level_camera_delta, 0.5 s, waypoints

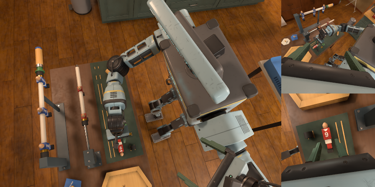R -27 1015 106, 8 94 -33, -97 0 -23, 42. L 200 519 9, -56 66 51, 62 -8 78, 110. Base. Camera 1075, 8 93 37, 100 -9 0

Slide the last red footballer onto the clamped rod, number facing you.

R505541486 L500500500 B500500500
